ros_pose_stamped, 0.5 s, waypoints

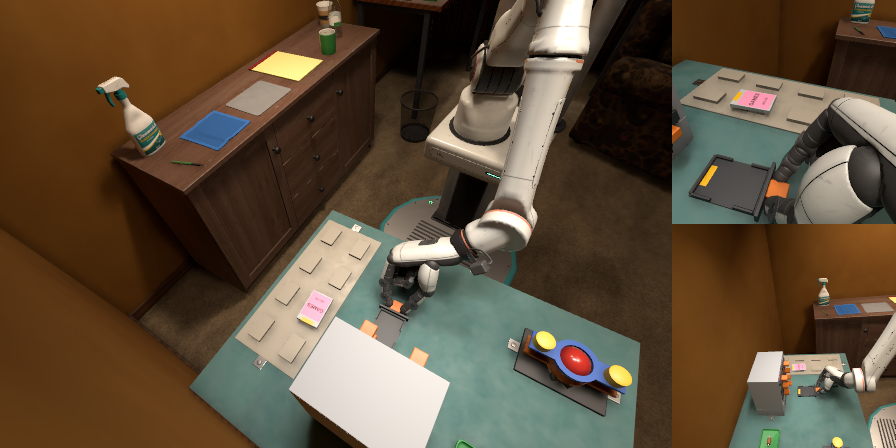R 629 77 17, 51 5 -86, 10 -99 0, 6, tips 21 47 176, 24 85 178, 9 64 89, -15 60 80, -31 59 73. Base. Camera 939 200 719, -46 -43 -78, -61 79 -7
pose: {position: {x: 0.6293, y: 0.0773, z: 0.0171}, orientation: {x: -0.963, y: -0.050, z: -0.264, w: 0.013}}
gripper: {position: 0.0059}
thumb: {thumb_x: 0.0211, thumb_y: 0.0471, thumb_z: 0.1758}
index: {index_x: 0.0239, index_y: 0.0850, index_z: 0.1776}
middle: {middle_x: 0.0092, middle_y: 0.0636, middle_z: 0.0891}
ring: {ring_x: -0.0145, ring_y: 0.0602, ring_z: 0.0798}
little: {little_x: -0.0311, little_y: 0.0593, little_z: 0.0726}
base: {forward: 0.0000, left: 0.0000, turn_left: 0.000}

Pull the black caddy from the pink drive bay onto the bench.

pose: {position: {x: 0.6294, y: 0.0774, z: 0.0172}, orientation: {x: -0.963, y: -0.049, z: -0.264, w: 0.013}}
gripper: {position: 0.0126}
thumb: {thumb_x: 0.0212, thumb_y: 0.0409, thumb_z: 0.1760}
index: {index_x: 0.0230, index_y: 0.0910, index_z: 0.1781}
middle: {middle_x: 0.0092, middle_y: 0.0631, middle_z: 0.0900}
ring: {ring_x: -0.0145, ring_y: 0.0592, ring_z: 0.0798}
little: {little_x: -0.0302, little_y: 0.0588, little_z: 0.0730}
base: {forward: 0.0000, left: -0.0001, turn_left: 0.000}
